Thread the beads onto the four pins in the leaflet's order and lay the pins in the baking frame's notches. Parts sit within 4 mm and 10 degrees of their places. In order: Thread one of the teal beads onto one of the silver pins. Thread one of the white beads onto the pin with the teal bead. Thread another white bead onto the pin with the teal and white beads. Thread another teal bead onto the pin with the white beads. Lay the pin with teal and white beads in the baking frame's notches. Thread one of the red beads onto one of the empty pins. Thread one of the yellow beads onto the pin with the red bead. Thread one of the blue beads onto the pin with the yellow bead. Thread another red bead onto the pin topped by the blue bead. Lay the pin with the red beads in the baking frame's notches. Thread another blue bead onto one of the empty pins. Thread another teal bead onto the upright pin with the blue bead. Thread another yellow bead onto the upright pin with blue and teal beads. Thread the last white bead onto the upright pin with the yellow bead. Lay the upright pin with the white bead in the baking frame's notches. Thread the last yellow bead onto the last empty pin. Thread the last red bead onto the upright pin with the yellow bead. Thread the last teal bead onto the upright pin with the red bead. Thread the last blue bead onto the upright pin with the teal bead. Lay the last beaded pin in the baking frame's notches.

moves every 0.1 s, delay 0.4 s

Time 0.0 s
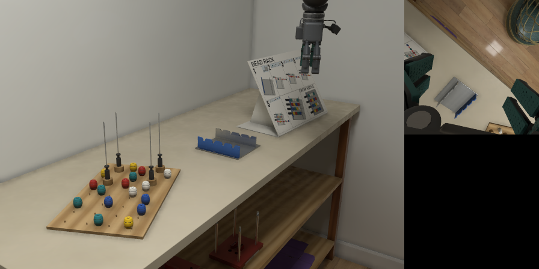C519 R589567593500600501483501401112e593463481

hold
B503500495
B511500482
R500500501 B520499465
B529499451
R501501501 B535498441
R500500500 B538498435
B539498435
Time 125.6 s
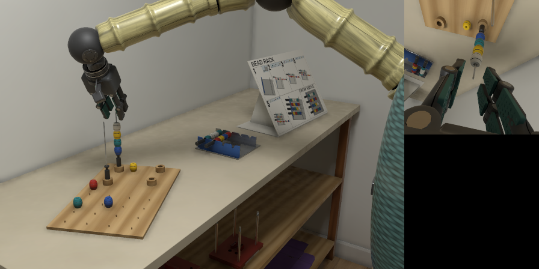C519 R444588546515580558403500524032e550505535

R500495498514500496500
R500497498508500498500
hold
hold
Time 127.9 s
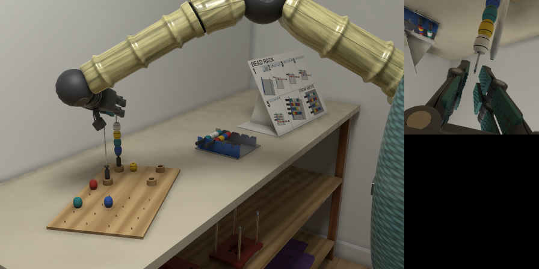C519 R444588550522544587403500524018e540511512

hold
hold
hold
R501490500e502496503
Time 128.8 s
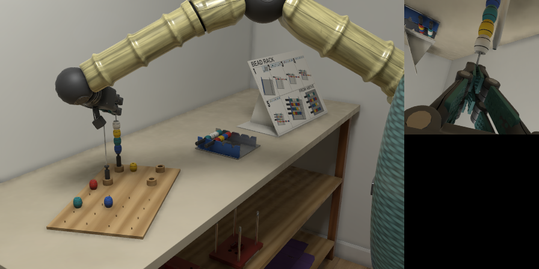C519 R444585550522544587403500524001e541511513

R530499521487503503500e528476537
R533510523485503504500e530480543
R534516524485504504500e532483546
R535516524484504505500e533487548
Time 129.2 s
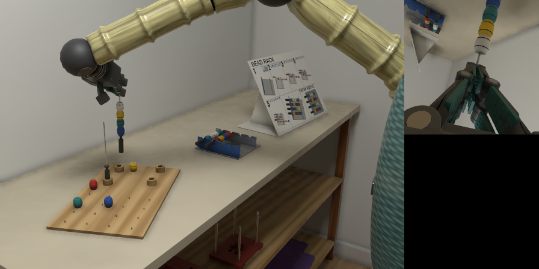C519 R449573553522550584403499526001e547502516

R535516524484504505500e535490549
R535516524485504505500e537493549
R535516524485504505500e538496549
R534516524485504505500e540499548
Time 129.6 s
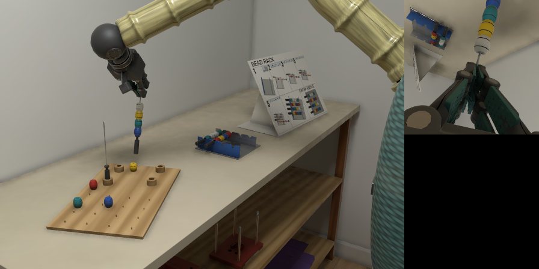C519 R463577564522567570405500531001e560492533

R535515524485503506500e542502548
R535516524485503506500e544505547
R534516523485504506500e545509546
R534516523485504506500e546512545
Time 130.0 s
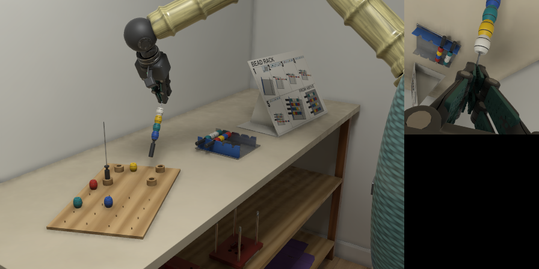C519 R478584574520583552407499536001e575489554

R534515524486503506500e548515543
R534514524486503506500e550518542
R534515524485504507500e552522540
R534516524485504507500e553525538
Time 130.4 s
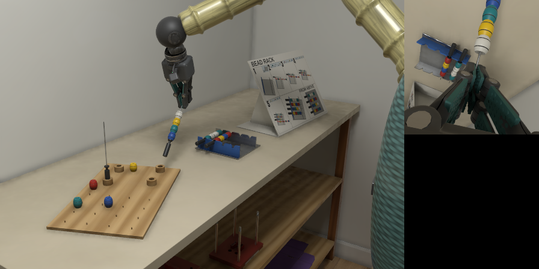C519 R493592585514594532409499541001e594491574

R534516524486503507500e553528535
R534515523486503507500e554530532
R534515523487503507500e554534529
R533515523487503507500
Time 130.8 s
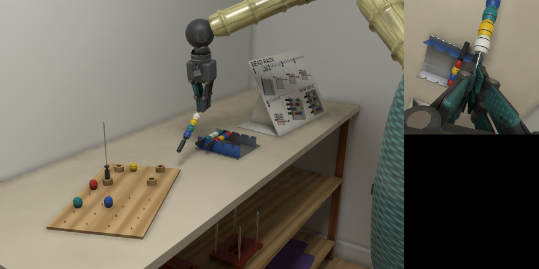C519 R508599595505599510411499546001e616498593

R531514522488503507500
R528512520489503507500
R525510516490503506500e540532513
R523509515491503505500e535532511
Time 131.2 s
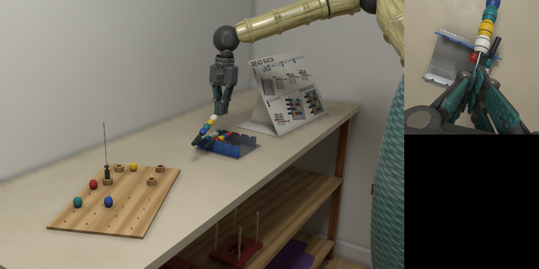C519 R523606605494599490413500550001e639511607

R520509514492502505500
R517507512493501504500
R514506509494501503500
R511504507496501503500
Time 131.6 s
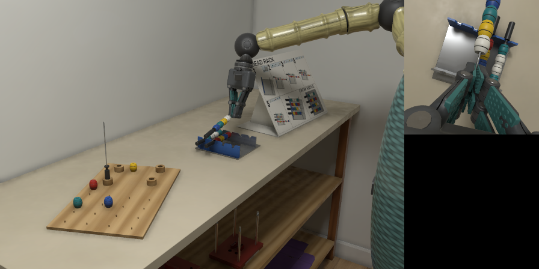C519 R535611614484595475416500554001e659525614

R508503506497501502500
R506502504498501502500
hold
hold
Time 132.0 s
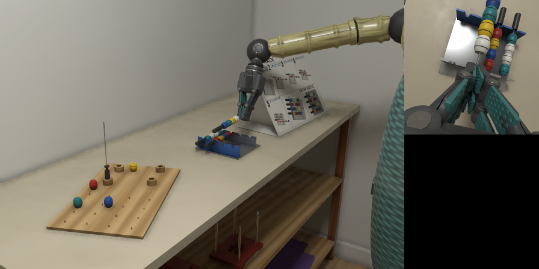C519 R542614619478591466417500555001e670535617

hold
R500499499499500500500
hold
R500500500
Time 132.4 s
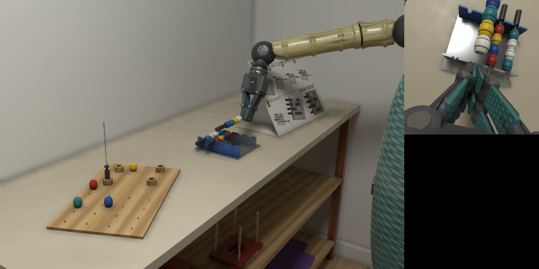C519 R544615621475590464417500556001e674539617

R500501499
R499508499501500500500
R499518499
R498526498
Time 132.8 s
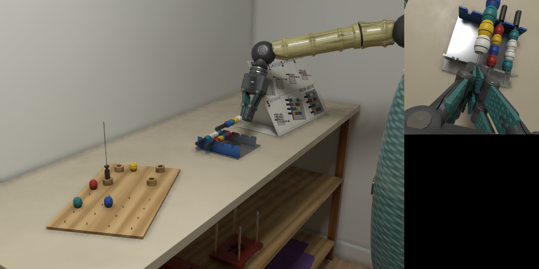C519 R544615621475590463417500556001e674539617

R499528498e494508503
R500522499501500500500e496506502
R500514499e497506502
R500509499
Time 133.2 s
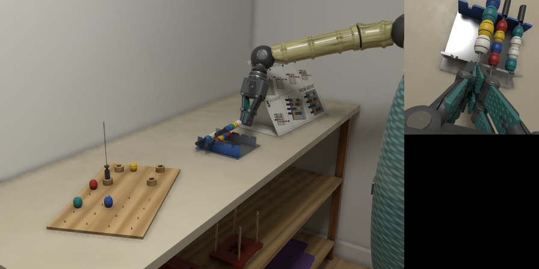C519 R544621620475590464417500556001e673539617

R500507499
R500504500
R501501501
R502500502
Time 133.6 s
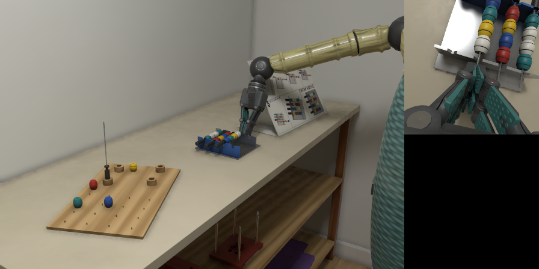C519 R544630620476590465417500556001e671542618

R502500503
hold
R501500502500500499514
hold
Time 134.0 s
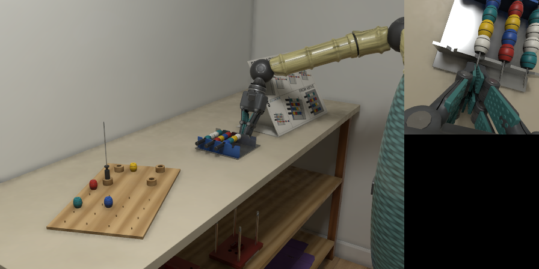C519 R544631621475590465417499556001e671543619

hold
hold
hold
R500500499
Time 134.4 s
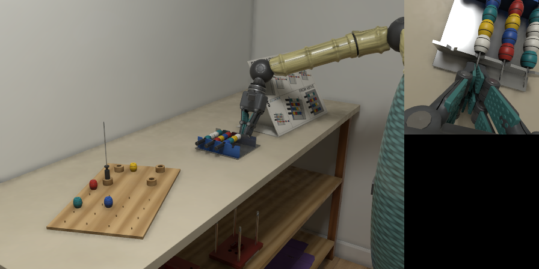C519 R544632621476590465417500556008e671543619

hold
hold
hold
hold
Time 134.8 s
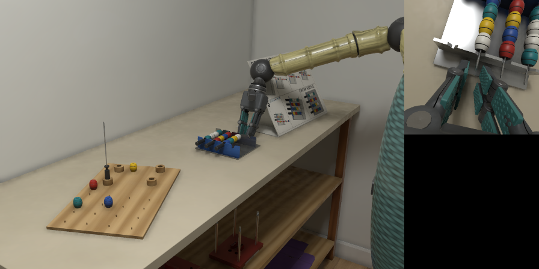C519 R545632621476590465417500556020e671543619

hold
R500499499
hold
R499499499
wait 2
R499489498
R497478496501498500500
R488471489502491499500
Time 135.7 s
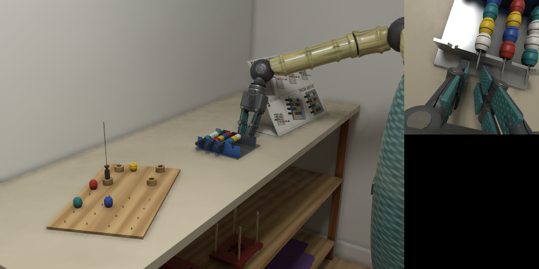C519 R545632621476590465417500556020e671542619

R479474481503485498503e471482498
R471481476504480498500
R468490473504478498500
R466493472504477499500
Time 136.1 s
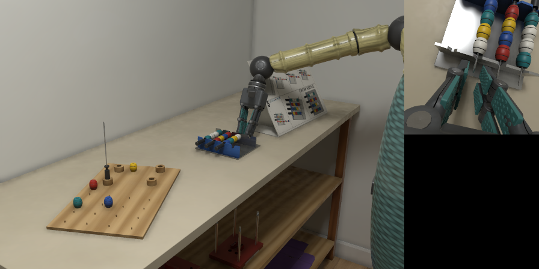C519 R544627621476591465417500555020e671541618

R466496471505476499500e449487494
R467495473505476499500e451490493
R467495473505477500503e452490490
R466495472505477501500e454490488
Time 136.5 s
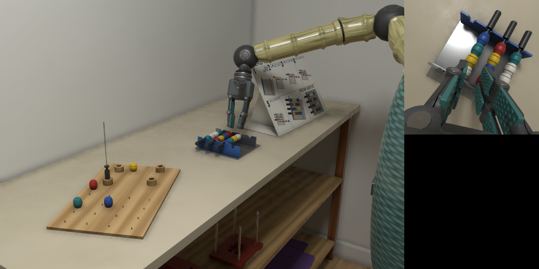C519 R533619612488593465405500531023e655532617

R466496472505476501500e455492487
R467495473505477501500e457493486
R467496473505477502503e458494485
R466496472504476502500e460495484
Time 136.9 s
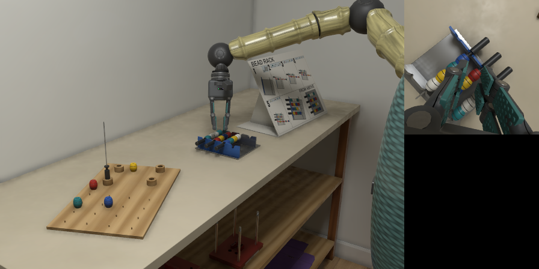C519 R518617600502595470400500495025e633527613

R466495472504476503500e461497483
R466496473504477503500e463497482
R467495473504477504500e467498483
R467496473504477504500e467500483
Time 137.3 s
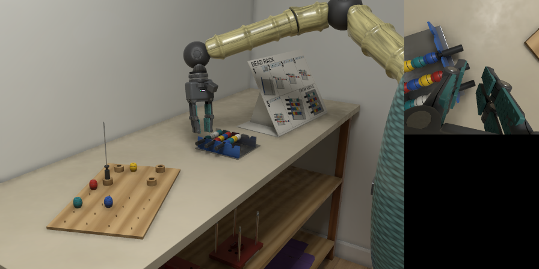C519 R504615588510597479408500460029e613524607

R466495472503477504504e468500482
R465495472503476504500e469501481
R466496473503476505505e471502482
R466496473502477505500e473503482
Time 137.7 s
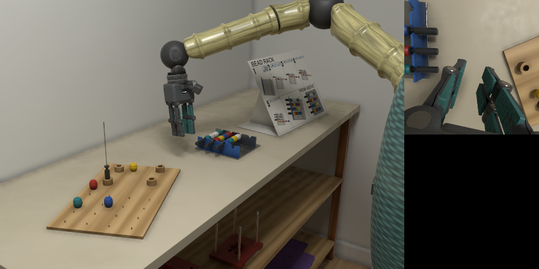C519 R489613576512599488428500431029e597522599

R466495473502477505500e474504482
R467496473501477505500e476506483
R469496475501478505500e478505484
R475497481501483505500e483505488
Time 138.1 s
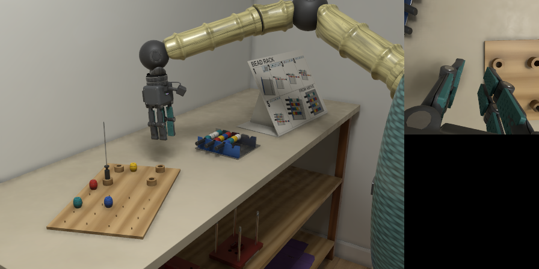C519 R474612565509600496457500410034e583523591

R484498486500489503500
R492499493500495502500
hold
hold
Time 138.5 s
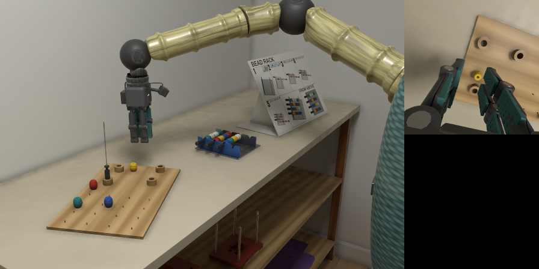C519 R460610553503600500490500400034e572525583

hold
hold
hold
hold
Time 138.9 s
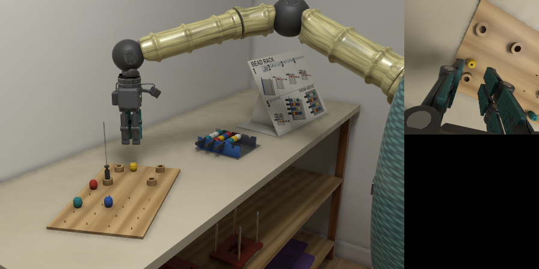C519 R455609549500600500501500400034e569526581

R501500501
hold
hold
hold
R499511499
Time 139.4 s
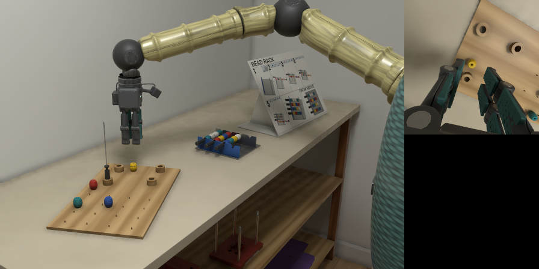C519 R455609550500600500500500400034e569526581

R499525499
R499538499e493519503
R499543499e493522504
R500536500e494518503
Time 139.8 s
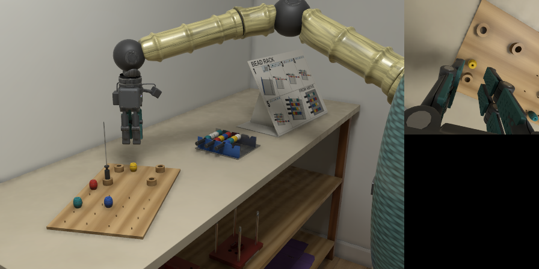C519 R455610550500600500500500400034e569526581

R500523500
R501511499
R501505499
hold
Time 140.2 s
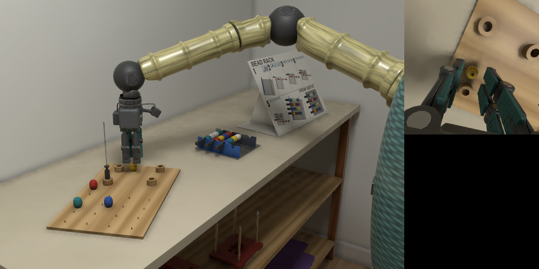C519 R455626550500600500500500400034e566533582

hold
R500499500500500500466
hold
hold
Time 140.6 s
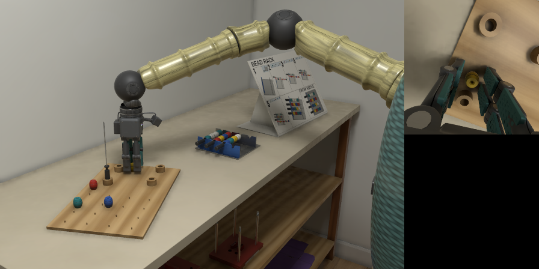C519 R455631550500600500500500400034e565536582

hold
hold
hold
R500489500
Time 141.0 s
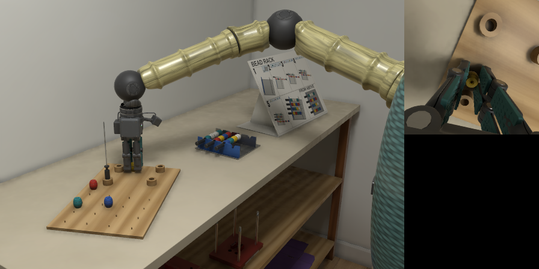C519 R455631550500600500500500400019e565536582

R500475500
R500459499e507484499
R500450499500499500500e508481498
R500446499e507477495
R498445496500498499500e505477492
R493449489500493499500e498483488
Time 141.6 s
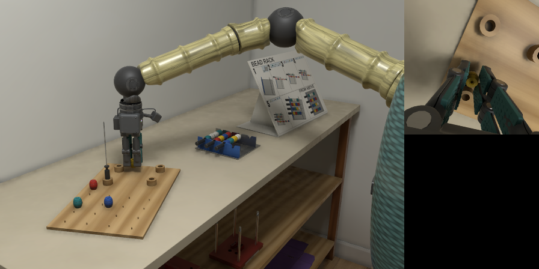C519 R455626550500600500500500400018e566533582

R487454483500488500500
R482463476500483500500
R479469470500480500500
R477475468500478500500e477500473
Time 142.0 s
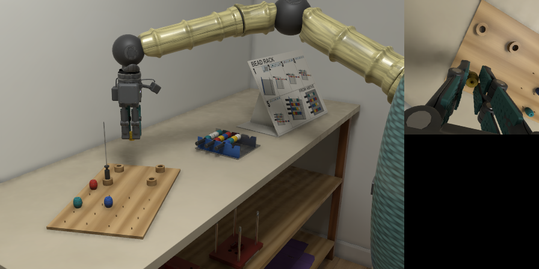C519 R455603549500600500502500400018e569524580

R477479469500479500500e477503474
R482484476501483500500e482502478
R488489483501488501500
R494494491500494501500
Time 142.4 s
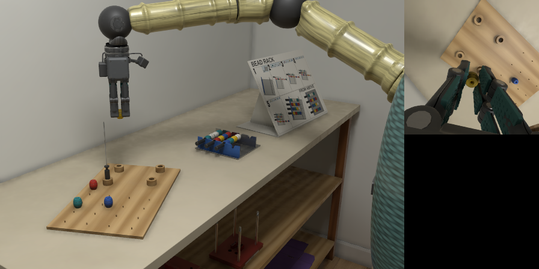C519 R448586540500600500526500403018e564519571

hold
hold
hold
R503509498
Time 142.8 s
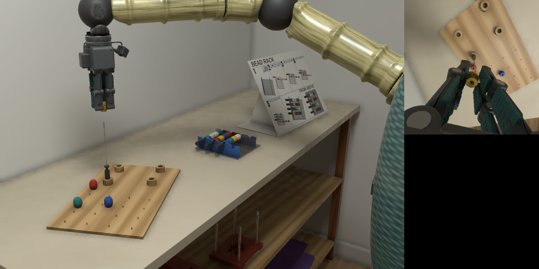C519 R440579529500600500549500413018e556520561

R504518497
R503520498
R501518499
R501524499e498513506
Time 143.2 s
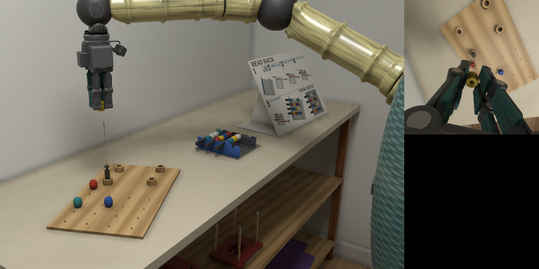C519 R439578528500600500551500414018e555520561

R500533500e496517507
R499543501e496519507
R500545500e495519506
R500538499e496517505
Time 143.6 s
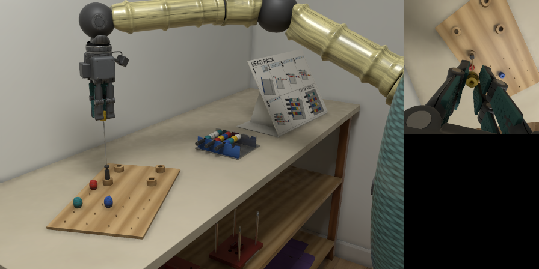C519 R440586527500600500551500414018e556522563

R500526500500500500517
R501513500
R500504499
hold
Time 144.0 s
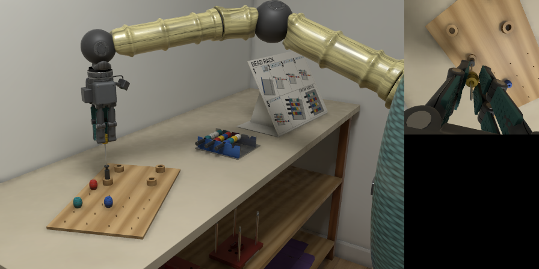C519 R440603527500600500551500414018e554530565

R500500500
hold
hold
hold
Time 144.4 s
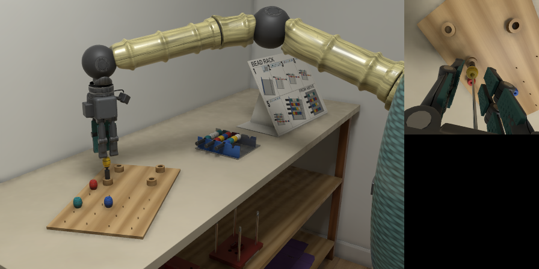C519 R440610527500600500551500414035e553533566

hold
R499492499500498500500
R497486497500495500500
R493488491500487500500
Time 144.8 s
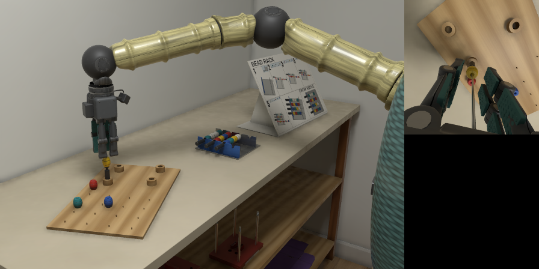C519 R440610527500600500551500414035e553533566

R489495487500479500500e490507490
R485503485500474500500e487513488
R485508485500473501500e486515488
R489508487500479501500
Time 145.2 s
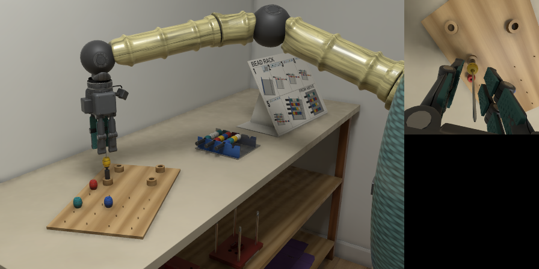C519 R439607527500600500556500417035e553532565

R493506491500486500500
R496503496
hold
R500499500500500501500
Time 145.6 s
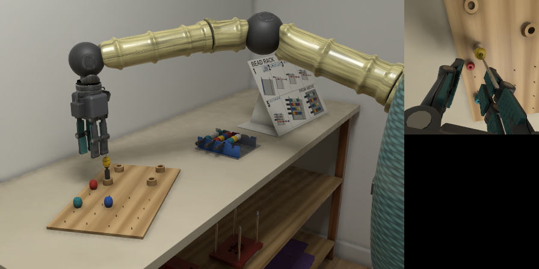C519 R433608520500600500582500443035e547536560

hold
hold
R500512499
R500525499
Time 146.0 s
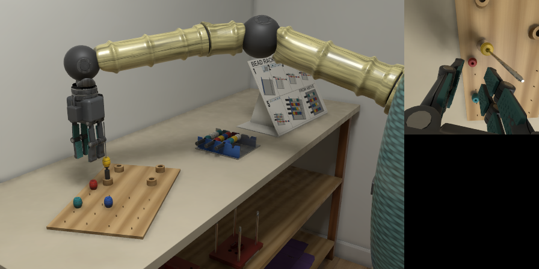C519 R432610519500600500587500450035e545538557

R500538500e495518502
R500543500e495523503
R500536499e496521503
R500524499
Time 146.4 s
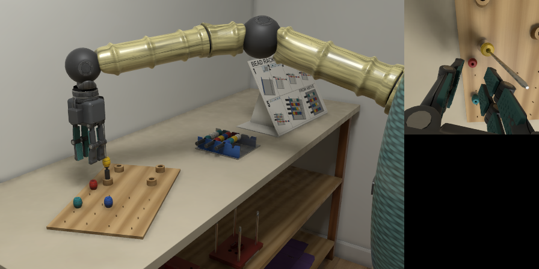C519 R432613518500600500587500451035e545539558

R500511500
hold
hold
R500500499500500500464
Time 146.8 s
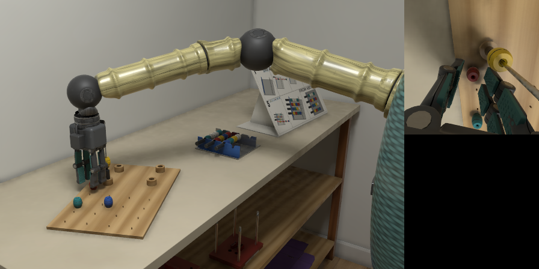C519 R432629518500600500587500451036e543547559

hold
hold
hold
hold
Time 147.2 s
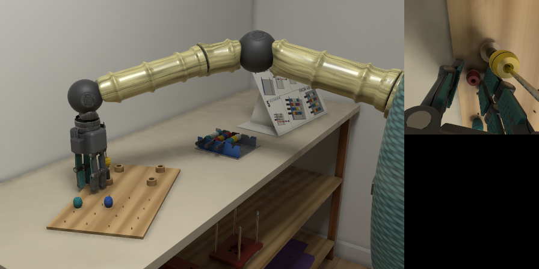C519 R432631519500600500587500451035e543549559

hold
R501489500
R501476500
R501461500e503481498
R500452500e504479497
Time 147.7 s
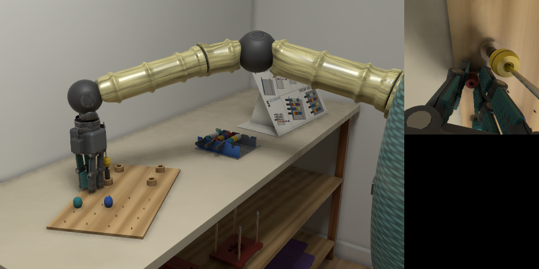C519 R432631518500600500587500451019e543549559

R500449500e503477495
R500448499e504477494
R500447499e504476493
R501449501500501499500e504478492
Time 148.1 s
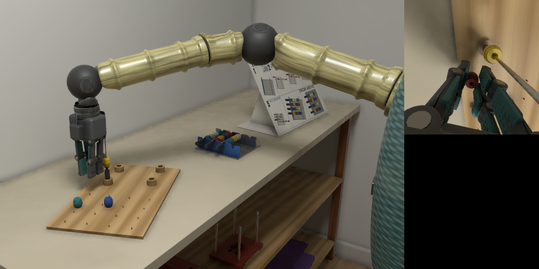C519 R432619518499600500587500451019e544544559

R505455505500508499500e507478496
R508464511501516500500e510480502
R512472517500523500500e514481509
R514479520500527500500e516483512
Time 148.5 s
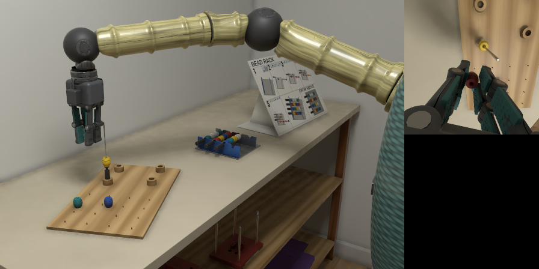C519 R432596518500600500587500450019e547533557

R512486517500524499500e514489511
R509491511500516499500e508492506
R504496505500508499500
hold
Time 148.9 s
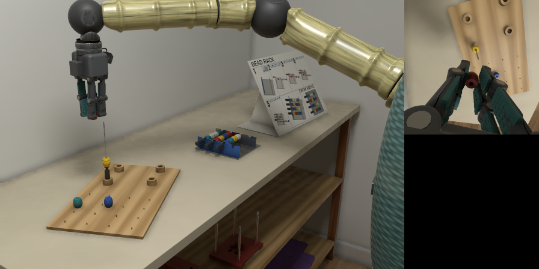C519 R436581524499600500570500429019e551524557

R500500500
hold
R500501500
R502509498
